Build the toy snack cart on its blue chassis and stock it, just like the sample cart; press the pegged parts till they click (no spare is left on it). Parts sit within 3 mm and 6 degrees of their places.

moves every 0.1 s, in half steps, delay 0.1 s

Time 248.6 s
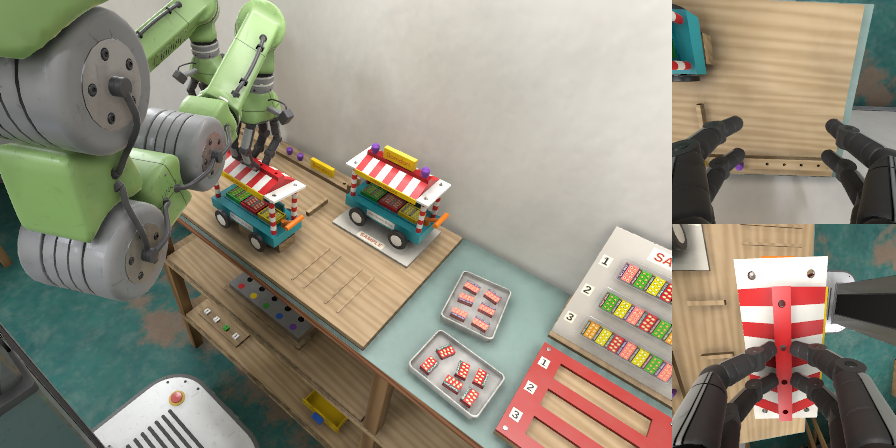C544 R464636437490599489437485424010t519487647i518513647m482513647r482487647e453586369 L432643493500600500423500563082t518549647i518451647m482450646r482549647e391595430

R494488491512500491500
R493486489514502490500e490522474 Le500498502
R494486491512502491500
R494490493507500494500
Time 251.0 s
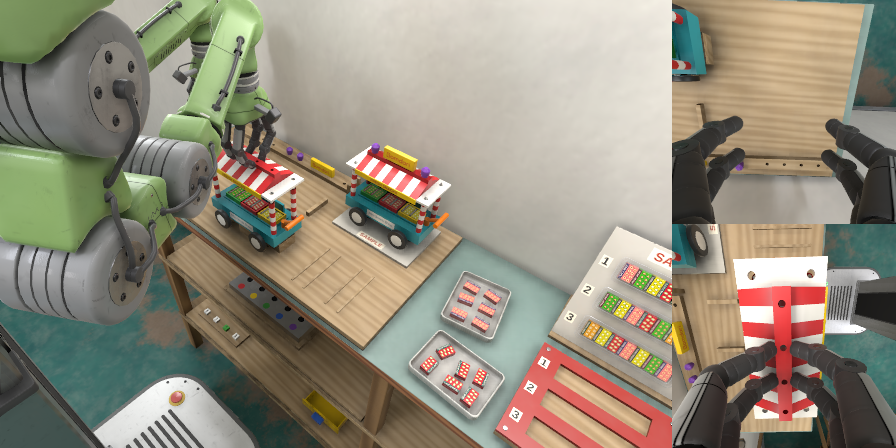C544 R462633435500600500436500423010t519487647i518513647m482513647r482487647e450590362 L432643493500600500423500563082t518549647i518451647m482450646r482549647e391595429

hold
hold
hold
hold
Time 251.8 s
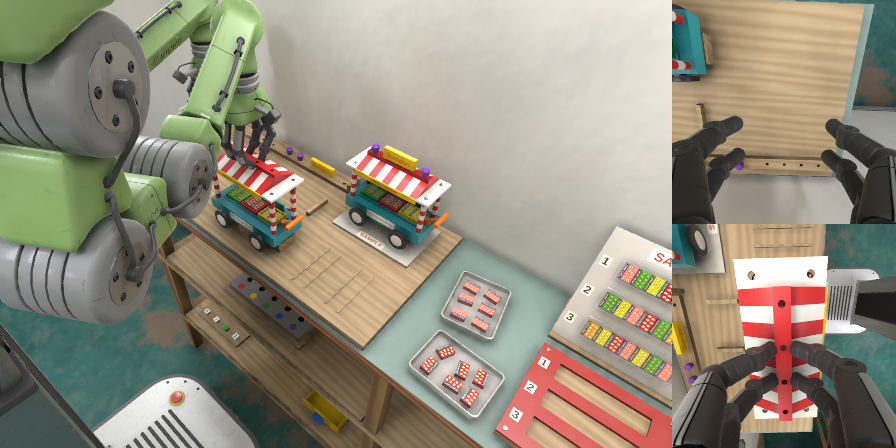C544 R462633435500600500436500423010t519487647i518513647m482513647r482487647e450591362 L432643493500600500423500563082t518549647i518451647m482450646r482549647e391595429

R500510498
R500510498
R500510498
R500508498
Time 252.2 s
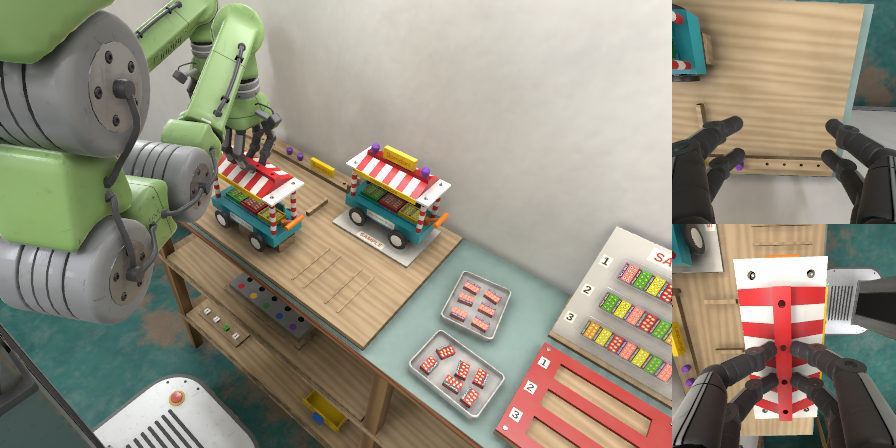C544 R462636435500600500436500423010t519487647i518513647m482513647r482487647e450592361 L432643493500600500423500563082t518549647i518451647m482450646r482549647e391595429

R499506496
hold
hold
hold
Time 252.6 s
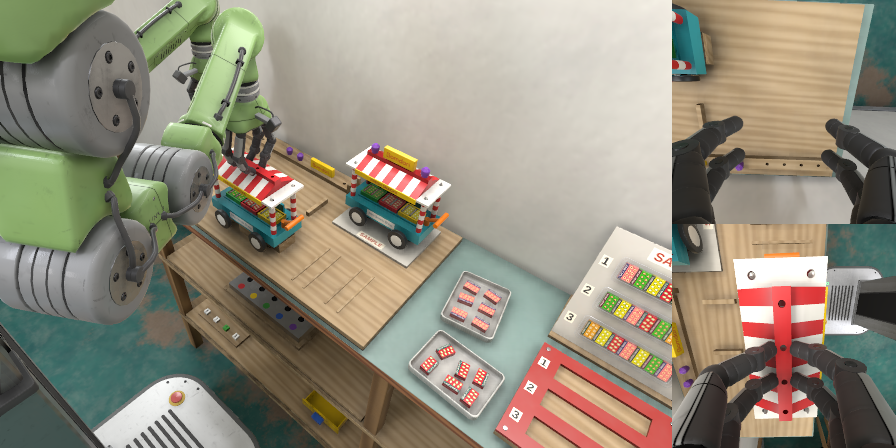C544 R462637435500600500436500423010t519487646i518513647m482513647r482487647e450593361 L432643493500600500423500563082t518549647i518451647m482450646r482549647e391595429

Rt500529483i500461475m500461474r500539475
R500500498t500527485i500463477m500463477r500537477
Rt500509496i500486494m500486494r500514494
R500500498t500499500i500501500m500501500r500499500
Rt500498500m500501500r500498500
Rt500498500i500502500m500502500r500498500
Rt500498500i500502500m500502500r500498500
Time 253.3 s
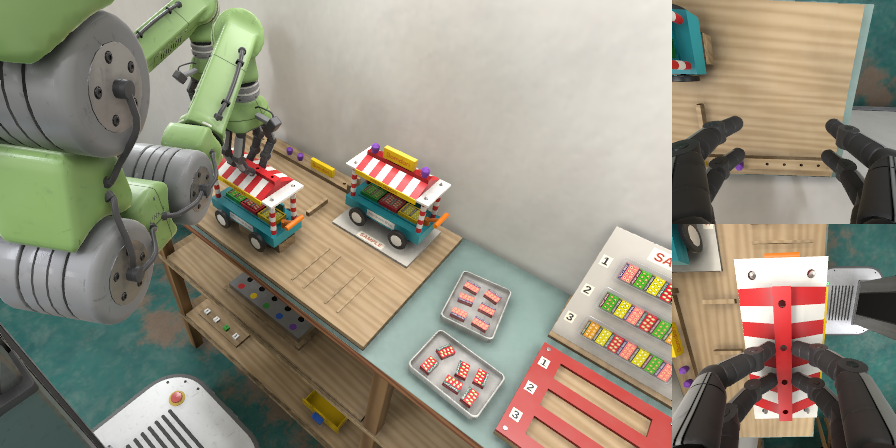C544 R462637435500600500436500423013t519486647i518514647m482515647r482486647e450593361 L432643493500600500423500563082t518549647i518451647m482450646r482549647e391595429

Rt500495500i500505500m500505500r500495500
Rt500496500r500496500
Ri500503500
Rm500501500
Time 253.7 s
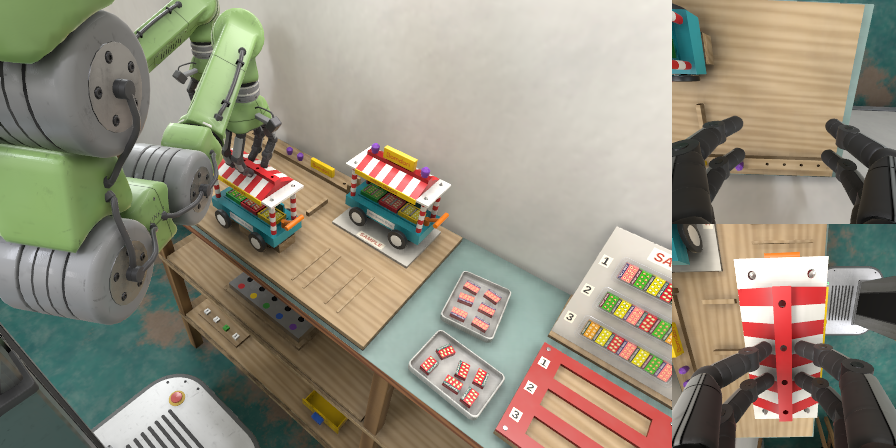C544 R462637435500600500436500423023t519480647i518519647m482519647r482481647e450593361 L432643493500600500423500563082t518549647i518451647m482450646r482549647e391595429

R501496496 L499498496500502500500t500498500i500503500m500504500r500497500
R506480490500500502500 L501492494500508500500t500495500i500505500m500506500r500495500
R515466484503500503500t500503500i500496500m500496500r500504500 L502486489500516498500
R533474465505500505500t500505500i500494500m500494500r500506500 L504482481500522498500i500505500m500506500r500495500
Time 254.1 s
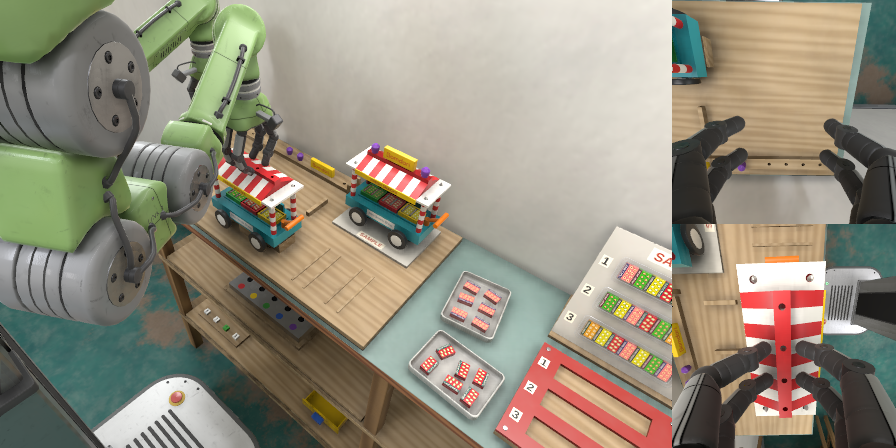C544 R463634435499600501436500423023t519480647i518520647m482520647r482480647e450592361 L433642493500600500425500566076t518546647i518454647m482454646r482546647e391595429

R551492447506500507500t500505500m500494500 L504482474500528498500i500505500m500505500r500495500
R559500437506500509500t500505500i500494500m500494500r500506500 L505484468500532498500t500499500i500505500m500505500r500495500
R559502437506500509500t500505500i500494500m500494500r500506500 L506486466500534498500t500497500i500505500m500505500r500495500
R554510444506500509500t500505500i500494500m500494500r500506500 L506488466498534499500t500495500i500505500m500505500r500495500
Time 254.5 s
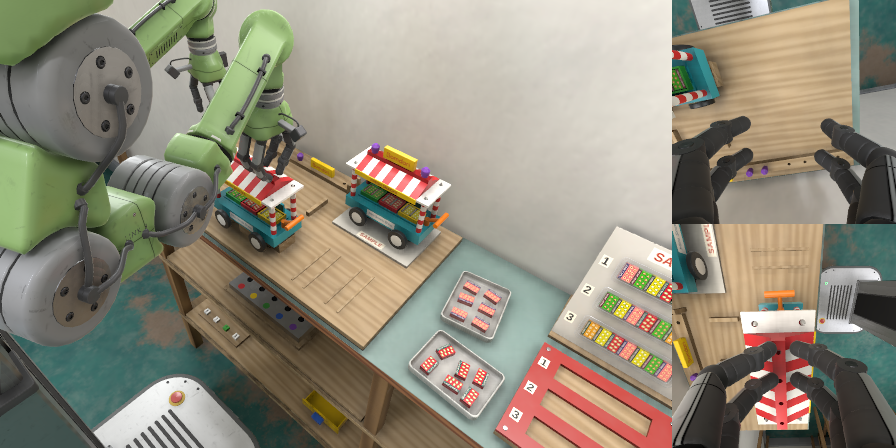C544 R474632423493600506436500423010t519486647i518513647m482513647r482487647e451592352 L433639487502600499442502581069t518544647i518459647m482460646r482541647e390595426

R546520452506500507500t500505500i500494500m500493500r500506500 L506490466497534497500t500495500i500505500m500505500r500495500
R525534474t500505500i500494499m500494499r500506499 L506494466499534496500t500495500i500505500m500505500r500495500
R504540493t500505500 L504494466499534496500t500495500i500505500m500505500r500495500
R496526501t500505498i500492497m500491497r500508497 L504494464499534496500t500495500i500505500m500505500r500495500
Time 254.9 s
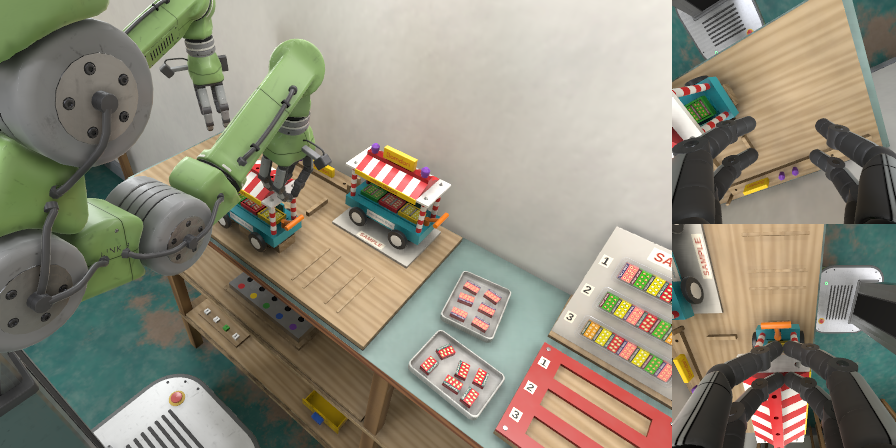C544 R481638415489599509436500423000t519492647i518507647m482507647r482493647e451595345 L435637480504600498465503593057t518538647i518465647m482465646r482535647e388595422

R496508501500500500500t500517490i500474485m500473484r500526485 L506494464499534496500t500495500i500505500m500505500r500495500
Rt500513493i500480490m500479489r500520490 L506496464499534496500t500495500i500505500m500505500r500495500
Rt500505498i500491496m500491496r500509496 L506496464500536498500t500495500i500505500m500505500r500495500
Rt500502499i500495498m500495498r500505498 L506496464500536498500t500495500i500505500m500505500r500495500
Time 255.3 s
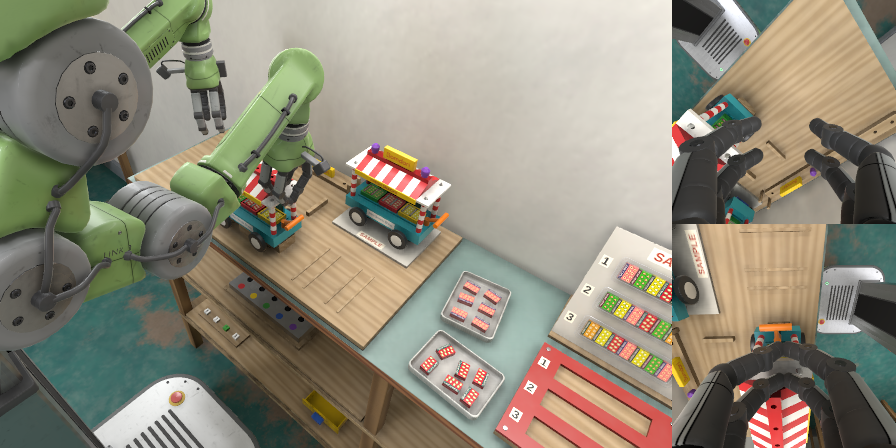C544 R481640416489599509436500423000t519494646i518505646m482505647r482494647e451597345 L436637472506600496490504599046t518532647i518470647m482471646r482530647e386596418

Rt500502499i500496498 L506496464499534496500t500495500i500505500m500504500r500495500
Rt500502498m500495497 L506496464499534496500t500495500i500505500m500504500r500495500
L506498464499534496500t500495500i500505500m500504500r500495500
Rr500505497 L506498464501534496500t500495500i500505500m500504500r500495500
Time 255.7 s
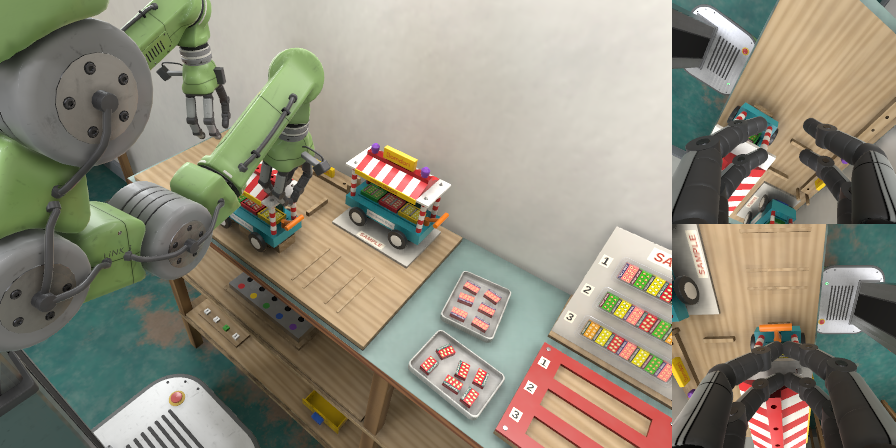C544 R481640416489599509436500423000t519493646i518505646m482506647r482494647e451597345 L438636464507600495517504598034t518526647i518476647m482476646r482524647e384597414

L506498464501534494500t500495500i500505500m500504500r500495500
L505500462501534494500t500495500i500505500m500504500r500495500
Rm500495498 L506502464501534496500t500495500i500505500m500504500r500495500
L504502466501532496500t500495500i500505500m500504500r500495500
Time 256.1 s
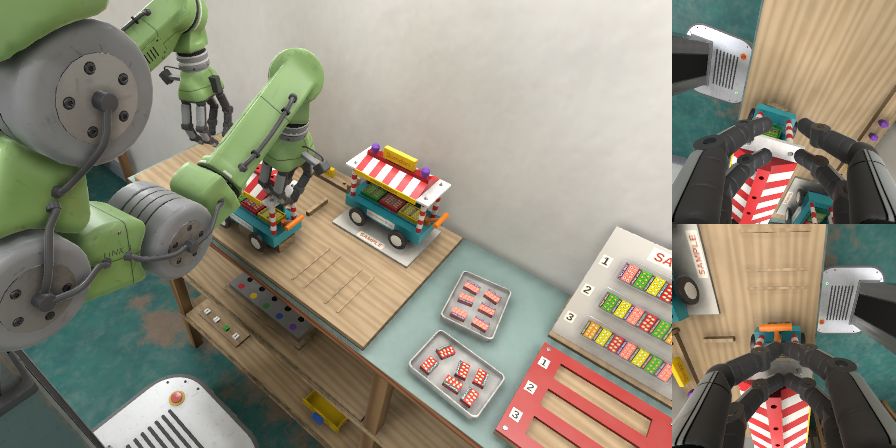C544 R481640416489599509436500423000t519492646i518505646m482506646r482493646e451597345 L439636456509599494542502591022t518520647i518481647m482480646r482518647e382599410

L505504468499530496500t500495500i500506500m500504500r500495500
Rr500504498 L504508472499528496500t500495500i500506500m500504500r500495500
Rt500502499 L502510481501522498500t500495500i500506500m500504500r500495500
Ri500497498m500496498 L502514489501512498500t500495500i500506500m500504500r500495500e494504493
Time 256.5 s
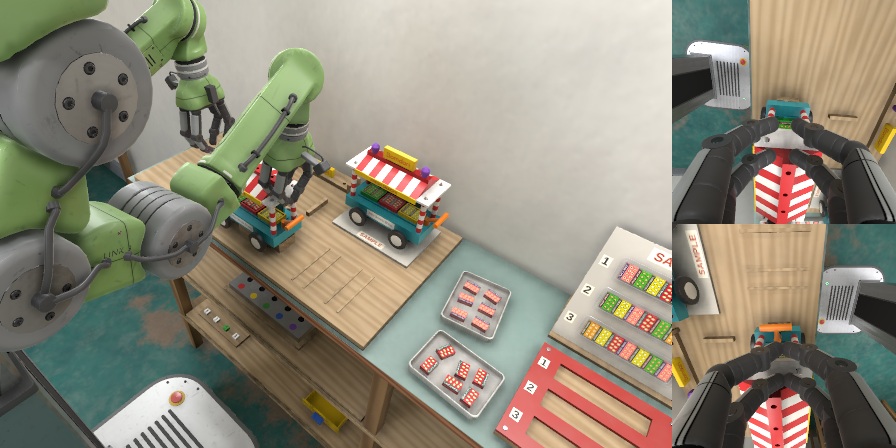C544 R481640416489599509436500423000t519492646i518505646m482506646r482493646e451597345 L440637450511599492561500579010t518513647i518488647m482485646r482513647e380601407

L501518496t500495500i500506500m500504500r500494500
L498516499t500495500i500506500m500504500r500494500
L498512499t500495500m500504500r500495500
L500512498m500504501
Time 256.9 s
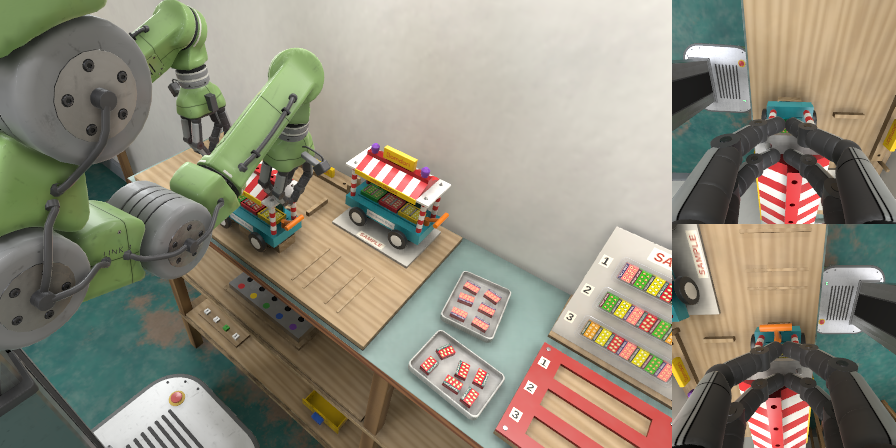C544 R481640416489599509436500423000t519492646i518505646m482506646r482493646e451597345 L440641450511599492564500577000t518508647i518493647m482489646r482507647e379602406

L497518497m500505500
L495524495m500505500
L495532495t500496498i500506497m500503498r500496498
L497536497t500495497i500508496m500505498r500494497
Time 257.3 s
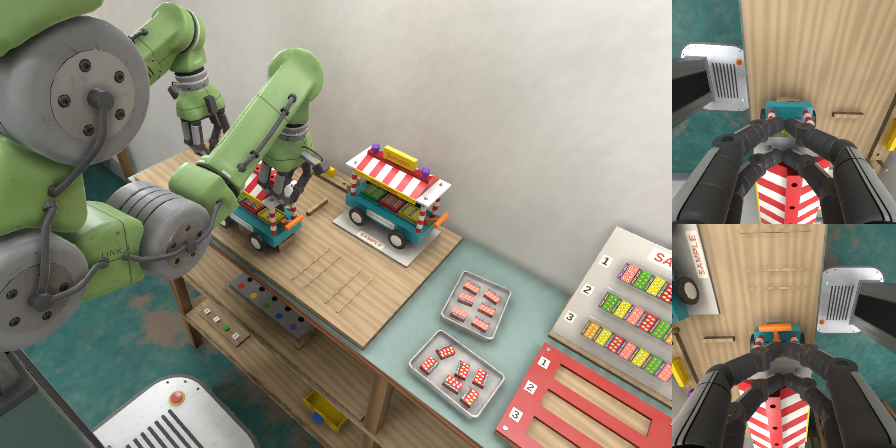C544 R481640416489599509436500423000t519492646i518505646m482506646r482493646e451597345 L440642450512599492563498577000t518507647i518493648m482492646r482506647e378604406

L497540497r500494498
Rr500504498 L495542497
Ri500496499 L495542495r500495500
hold
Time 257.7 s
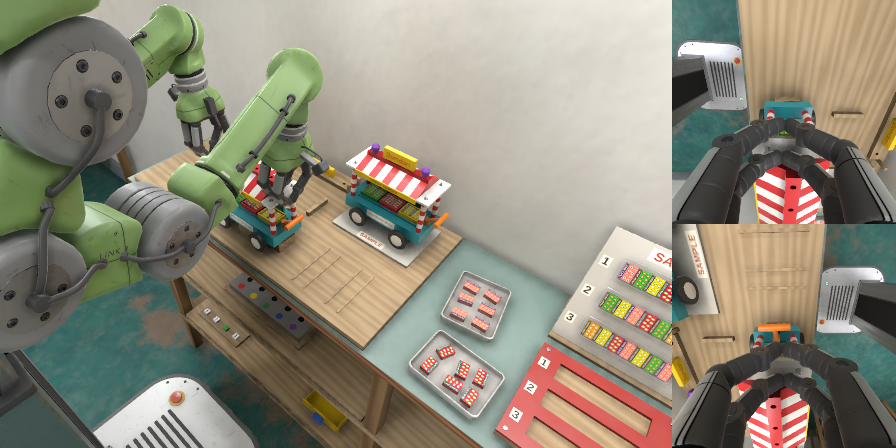C544 R481640415489599509436500423000t519492646i518505646m482506646r482493646e451597345 L440643450514599492563497577000t518506647i518494647m482492644r482504644e378605406

Li500506497m500503501r500496501
Rm500497498 L497542495
Lt500496498
Rr500503498 Lm500503501r500497501
hold
R503502505r500503499 Li500506497m500502501
R504502507 Lt500497498
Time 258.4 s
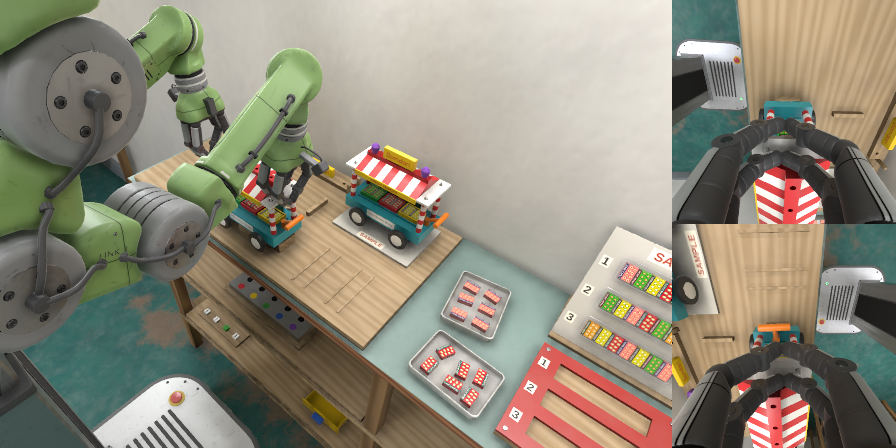C544 R481640415489599509436500423000t519492646i518505646m482506646r482493645e451597345 L440643450514599492563497577000t518506646i518494647m482492643r482504643e378605406

R504502507 Li500505497r500498501
Li500505498
Lm500502502
hold
L495538495r500498502
L495528495
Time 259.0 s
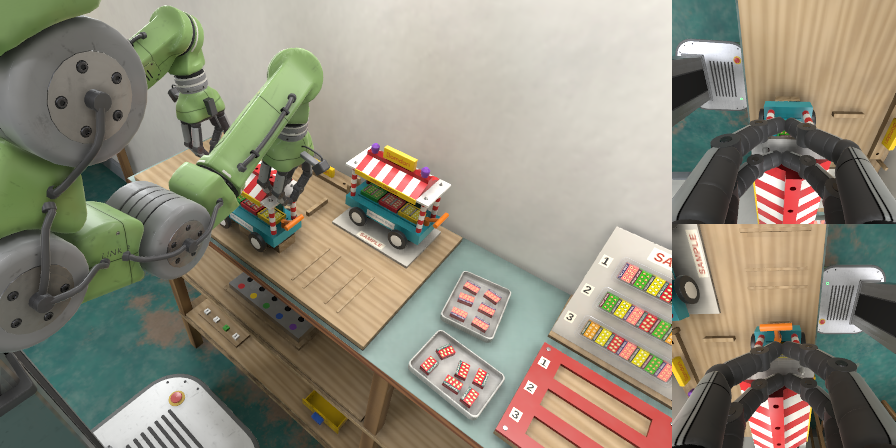C544 R481640416489599509436500423000t519492646i518505646m482506646r482493646e452597346 L440643450514599492563497577000t518507646i518494647m482492643r482504643e378605406

R503502503 L497514497t500497499m500501502r500499502
R503506503 L500500498i500504498
R500510502 L500488500
R498512499 L506484507
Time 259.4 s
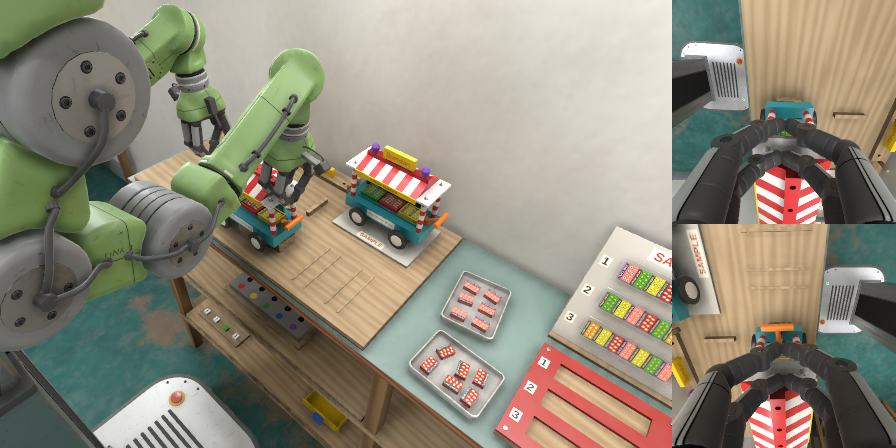C544 R481641416489599509436500423000t519492646i518505646m482506646r482493646e452597346 L440642450513599491563499577000t518507646i518494647m482492644r482504644e378604406

R497516495 L512484516
R497524495 L515492519
R497532495 L517500521t500498498r500497499
R497536495 L512502516m500502499
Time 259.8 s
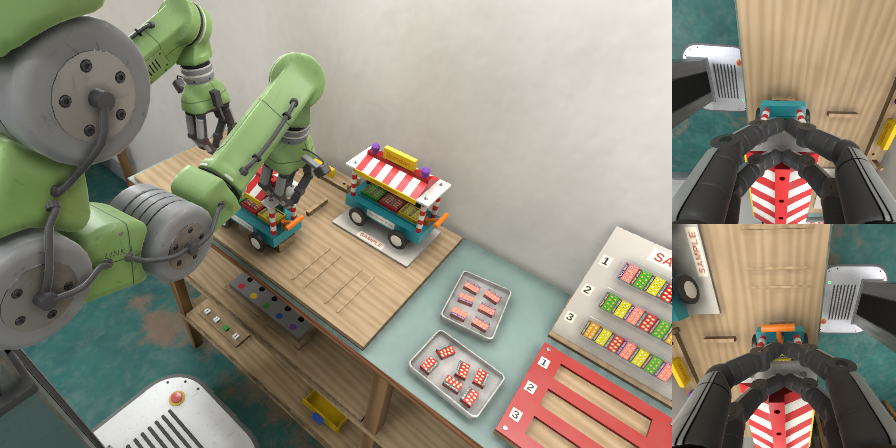C544 R481642417489599511436501423000t519492646i518505646m482506645r482494645e452598345 L442640452511599492563500577000t518507646i518494646m482491645r482505645e382601409

R497542495 Lm500503499
R497544495
R496546493 L502502501
Lt500504501i500498501m500496502r500504502
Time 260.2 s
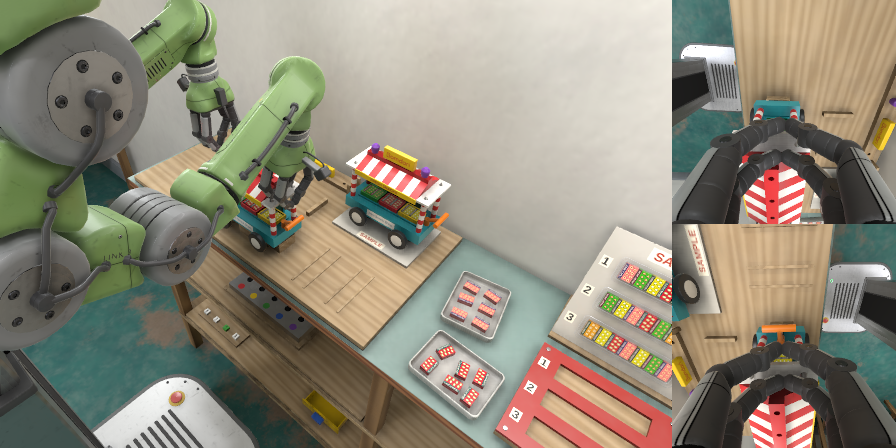C544 R481643417489599512436502423000t519492646i518505646m482506643r482493643e451599345 L444640454511599492563499577000t518507645i518494646m482491645r482505645e383601410

Rm500498501r500502501 Lt500501501m500499502r500502502
Li500499501m500500501r500501501
Lm500503500
Rm500498502 Lt500498500i500501500m500504500
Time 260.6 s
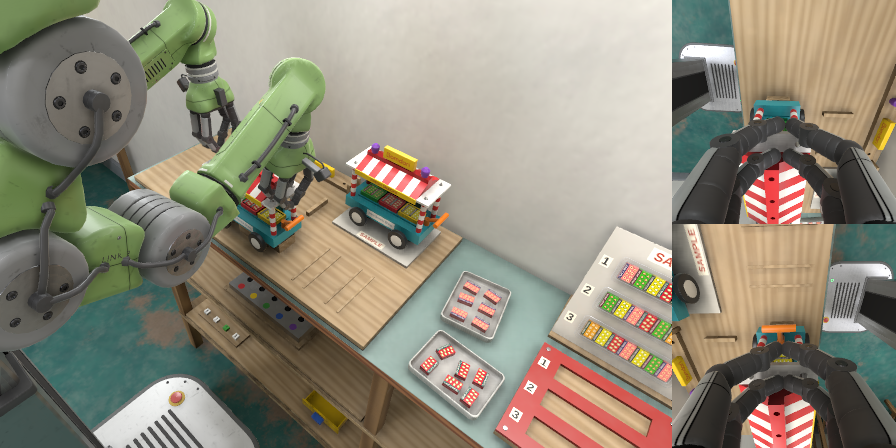C544 R481643417489599513436503423000t519492646i518505646m482506642r482493643e451599345 L444640454511599492563499577000t518509646i518493647m482489647r482507647e383602410

Lt500497500m500504500r500499500
Lt500496498i500509496m500507497r500492496
L504504507t500480488i500531480m500529481r500469480
Lt500471480i500542466m500540468r500458467
